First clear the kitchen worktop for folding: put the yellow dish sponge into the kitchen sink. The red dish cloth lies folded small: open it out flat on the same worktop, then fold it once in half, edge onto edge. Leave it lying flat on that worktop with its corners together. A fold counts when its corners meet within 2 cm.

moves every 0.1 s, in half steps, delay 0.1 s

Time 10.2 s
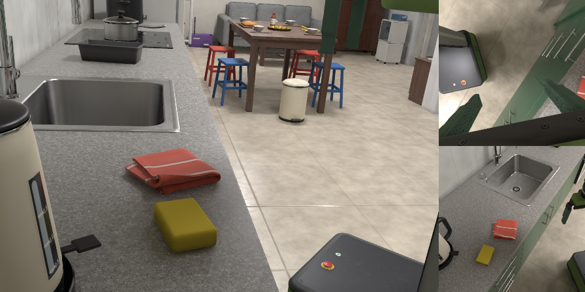C521 R560529473500600500439500421110e576462492

hold
R492500492498504500500
R478500476494508500500
R460500456490514500500
R446498440488520500500
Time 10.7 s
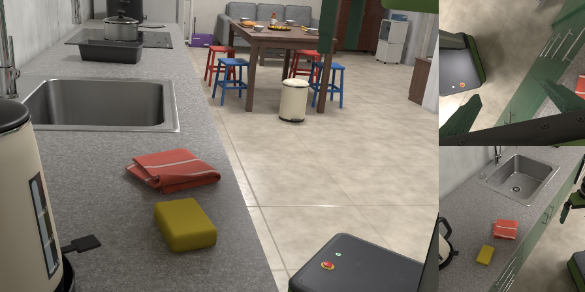C521 R557529469500600497436498423110e573462490

R432498426484526498500
R424496416482530498500
R418494412480532498500
R418492410478532498500
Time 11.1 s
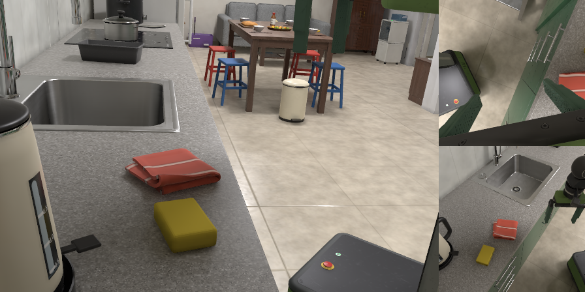C521 R543528455500599487423492437110e560462482

R418490410478532498500
R418490410478532496500
R418488410478532496500
R418486410478530496500
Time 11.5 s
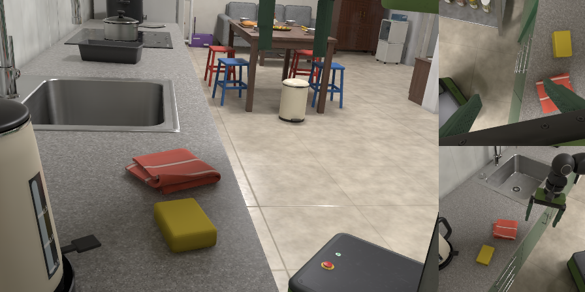C521 R528527438498597474412487455110e546462474

R418486410478530494500
R418484410478530494500
R418482410478530492500
R420480412480530492500
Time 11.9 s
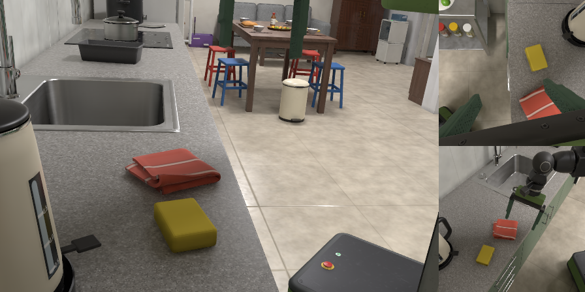C521 R513524422496593463404486475110e533462465

R420478412480530492500
R418478412478530492500
R422478414478528492500
R428478422480526492500
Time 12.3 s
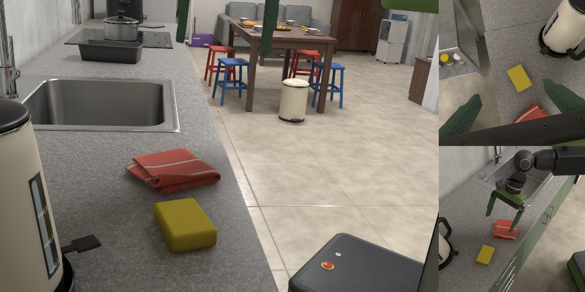C521 R498521406494588452401490494110e520462455

R440480434484522492500
R452484450486516494500
R470490468492510496500
R484494486
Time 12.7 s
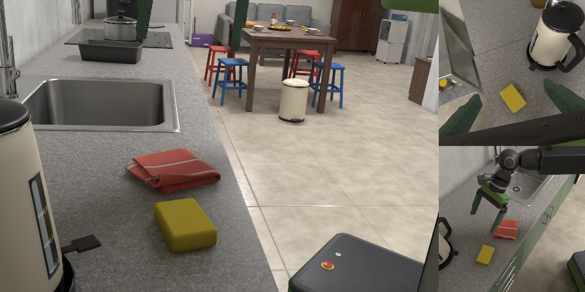C521 R488518396492584446400494507110e512462450

R496496496498502500500
hold
hold
hold
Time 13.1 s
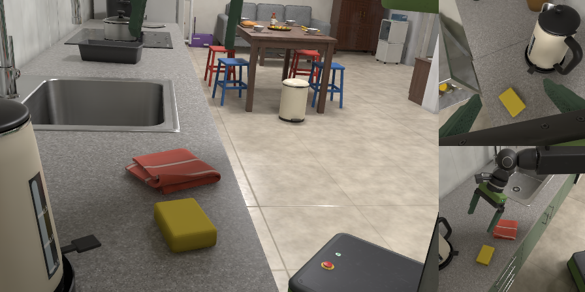C521 R488518396491583445400494507110e512462449

R500502500
R500510500e500510500
R500520500e500520500
R500530500e500532500
R500540500e500540500
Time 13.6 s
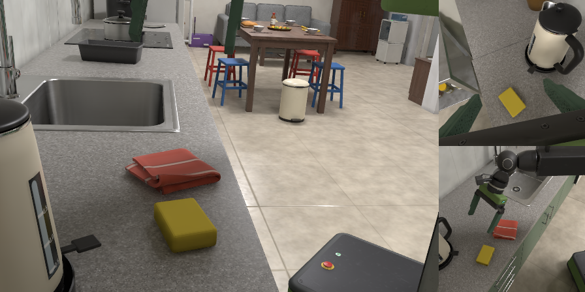C521 R488522395491583445400494507110e512465449

R500550500e500546496
R500560500e498552494
R500566500e498552490
R500564500e498552492
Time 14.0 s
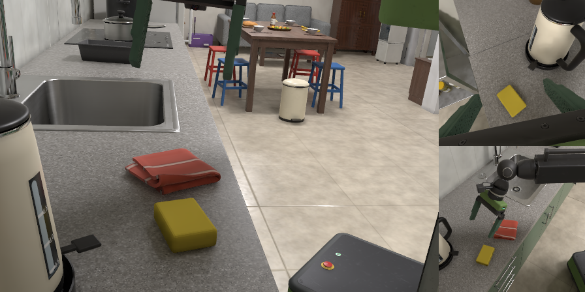C521 R488530395491584446400494507110e512474449

R500560502e500552498
R500562502e500552498
R498560502e498552498
R498560500e498552498
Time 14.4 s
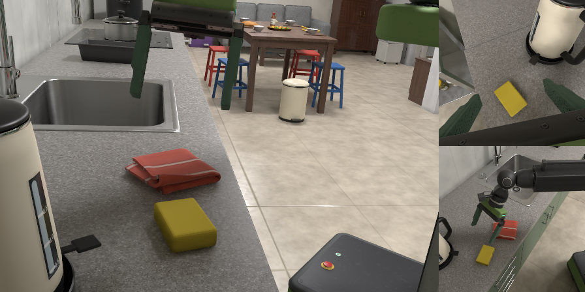C521 R488541395492584447400494507110e512484448

R500560500e500552500
R500558500e500552500
R500558500e500552500
R500558500e500552500
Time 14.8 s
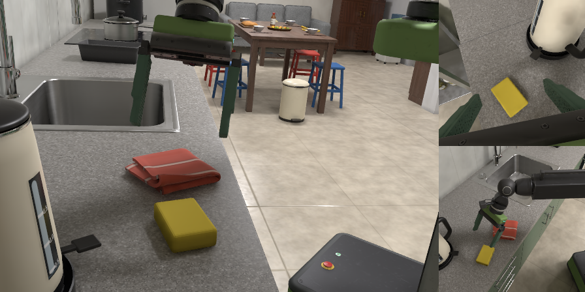C521 R488551395492584447400494507110e512494448

R500562500e500552498
R500560500e500552498
R500562500e500552498
R500560502e500552500
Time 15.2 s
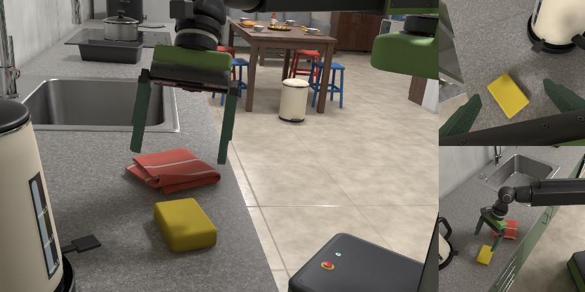C521 R488561395492584447400494507110e512504448

R500558502e500552500
R498560500e500552500
R498558500e498552498
R500560500e500552498
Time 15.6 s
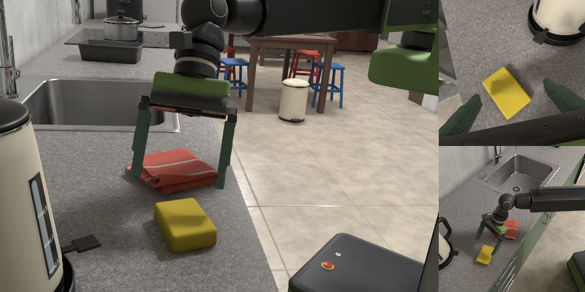C521 R488571395492584447400494507110e512514448

R500558502e500552500
R500552500e502552504
R500542500e502548508
R500530500e502534506
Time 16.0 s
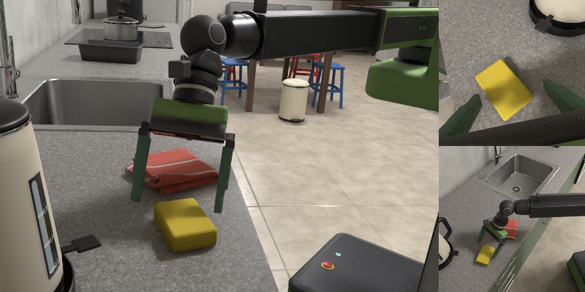C521 R488580395491583446400494507110e512524449

Re500518502
R500504500
hold
hold
R500500500500500500460
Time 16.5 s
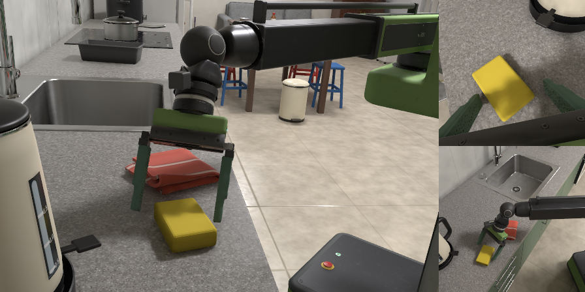C521 R488582395491583445400494507110e512526449

R500500500500500500460
R500500500500500500460
R500500500500500500460
R500500502500500500490
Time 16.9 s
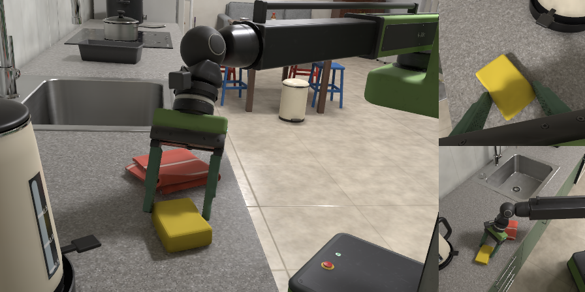C521 R488582395491583445400494507061e512526449

R500500502500500500490
R498500500500500500490
R498500500500500500490
hold
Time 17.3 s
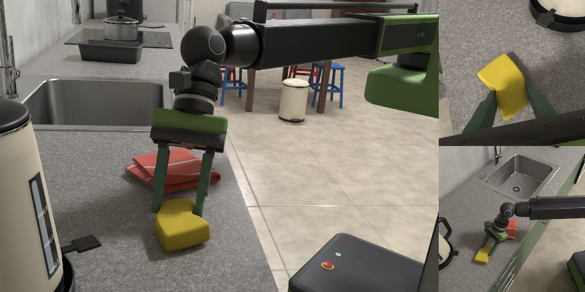C521 R488582395491583445400494507048e512526449

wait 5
R500500500
R500490500e500490500
R500472500e500474500
R500454500e500456502
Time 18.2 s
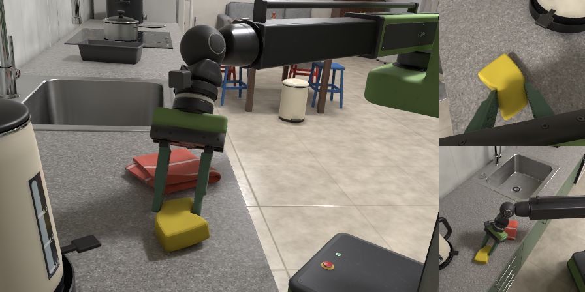C521 R488580395491583445400494507047e512524449

R500438500e502448506
R500432500e502446510
R500434500e502448508
R500440500e500448502
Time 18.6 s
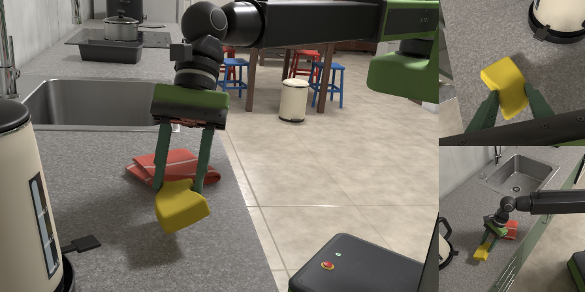C521 R488569395491582444400494507047e512514450

R500452500e498448494
R500470500e498464492
hold
hold
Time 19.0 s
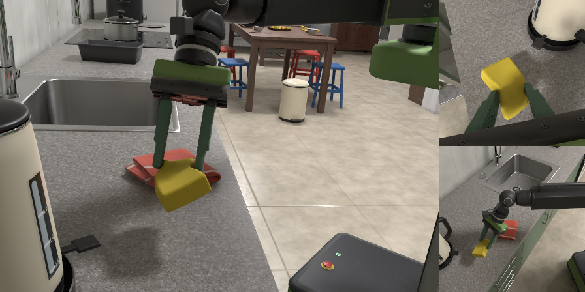C521 R488563395491583445400494507047e512507449

hold
hold
hold
hold
R492502520502500500500
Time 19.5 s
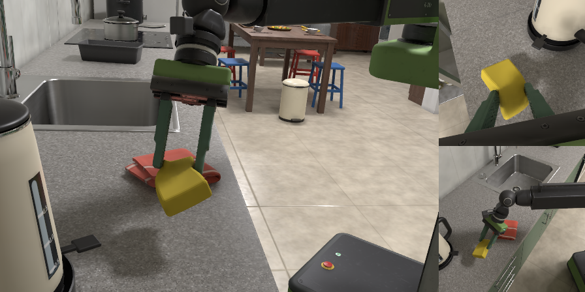C521 R488563395491583445400494507047e512507449

R484504544504498502500
R474508572508496504500
R466512592512496506500
R460516608514496506500
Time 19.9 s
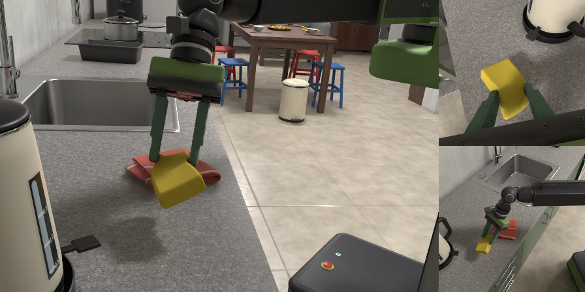C521 R484565406490585449400492505047e509507457

R456516620516496506500
R455516624516496504500
R455516624518496504500
R455516624518496504500
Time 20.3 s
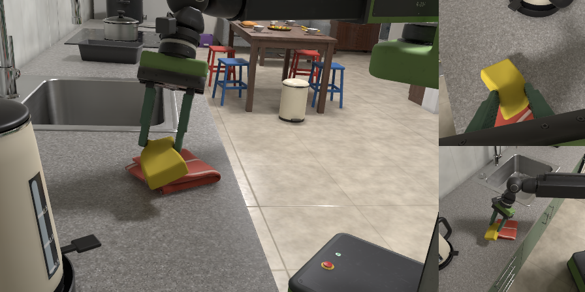C521 R476567429489590457401488501047e504507473

R457514626518496502500
R457514626516496502500
R455514626516496502500
R455514624516496500500
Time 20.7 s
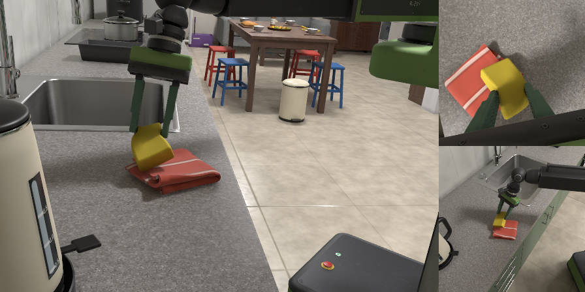C521 R468570452488593466401487498047e497507488

R455512624518496500500
R455510626518496500500
R457510626516496500500
R457508626516498498500
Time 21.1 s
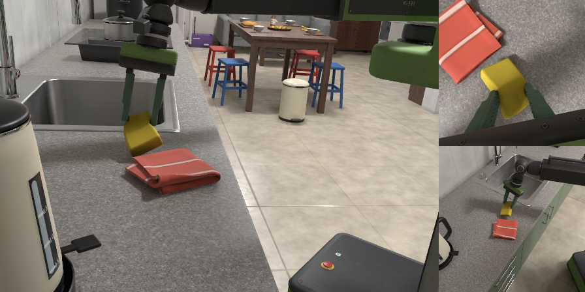C521 R460572475489596475401487493047e490507503

R457508624516498496500
R457508626516498496500
R457506626516496496500
R457506626516498496500
